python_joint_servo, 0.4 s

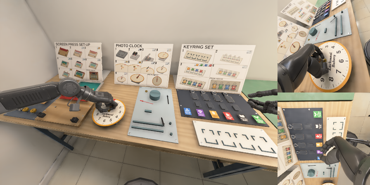R joints 95 79 -60 100 -76 93 -26, 497 -379 973, 56 67 -50, -32 -38 -87, 10, tips 15 35 124, 23 59 125, 6 59 125, -10 41 66, -22 39 60. L joints 127 72 -122 116 111 -44 -26, 452 241 838, 1 -3 -100, -50 86 -3, 6, tips 17 -30 107, 19 -59 108, 6 -44 65, -10 -42 58, -22 -42 52. Torso joints 168. Base. Head 10 32. Camera 175 15 1253, 72 15 -68, 17 -99 -3
right.servo_j([1.657, 1.372, -1.054, 1.741, -1.330, 1.625, -0.458])
right.gripper.move(0.010)
right.move_thumb(0.015, 0.035, 0.124)
right.move_index(0.023, 0.059, 0.125)
right.move_middle(0.006, 0.059, 0.125)
right.move_ring(-0.010, 0.041, 0.066)
right.move_little(-0.022, 0.039, 0.060)
left.servo_j([2.216, 1.253, -2.133, 2.028, 1.931, -0.771, -0.453])
left.gripper.move(0.006)
left.move_thumb(0.017, -0.030, 0.107)
left.move_index(0.019, -0.059, 0.108)
left.move_middle(0.006, -0.044, 0.065)
left.move_ring(-0.010, -0.042, 0.058)
left.move_little(-0.022, -0.042, 0.052)
torso.move(0.168)
base.move(0.000, 0.000, 0.000)
head.move(0.173, 0.559)

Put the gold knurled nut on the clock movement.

right.servo_j([1.657, 1.371, -1.055, 1.740, -1.330, 1.625, -0.458])
right.gripper.move(0.009)
right.move_ring(-0.010, 0.040, 0.066)
right.move_little(-0.021, 0.039, 0.060)
left.servo_j([2.215, 1.252, -2.133, 2.027, 1.932, -0.770, -0.454])
left.gripper.move(0.015)
left.move_thumb(0.017, -0.025, 0.107)
left.move_index(0.018, -0.067, 0.108)
left.move_middle(0.006, -0.044, 0.072)
left.move_ring(-0.010, -0.042, 0.062)
left.move_little(-0.021, -0.039, 0.056)
head.move(0.172, 0.559)
